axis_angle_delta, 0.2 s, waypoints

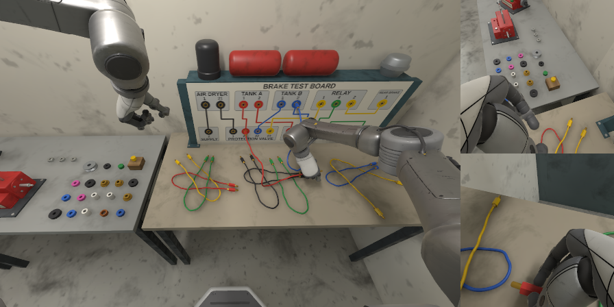R 622 -398 44, 33 -51 -80, -94 -15 -30, 1, tips 17 37 122, 19 62 123, 7 47 71, -11 45 63. L 554 201 401, 44 -35 -83, 0 -92 39, 10, tips 17 -32 123, 18 -70 124, 7 -47 80, -11 -43 71. Base. Head -1 47. Camera 136 -1 702, 68 -1 -73, -1 -100 0

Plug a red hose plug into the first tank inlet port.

right position: 0.0 0.0 0.6; rotation: -0.41 0.62 -0.67 0.2; gripper: 0.0; thumb: 0.0 1.0 -0.3; index: 0.1 -0.8 -0.3; middle: 0.0 0.1 -0.4; ring: 0.0 0.2 -0.3
left position: 0.0 0.0 0.0; rotation: -0.99 -0.07 0.07 0.1; gripper: 1.0; thumb: 0.0 0.1 0.0; index: 0.0 0.0 0.0; middle: 0.0 0.0 0.0; ring: 0.0 0.0 0.0
base: 0.0 0.0 0.0
